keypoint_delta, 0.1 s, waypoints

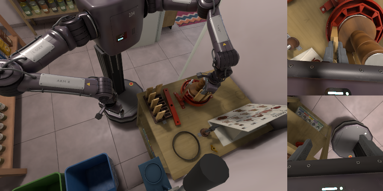R -131 741 288, 0 100 0, -93 0 36, 110. L 416 684 417, 0 100 0, 24 0 97, 8. Base. Camera 1618, 6 87 48, 100 -6 0

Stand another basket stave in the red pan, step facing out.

R500500500 L501505500496500492500500507 B500500500
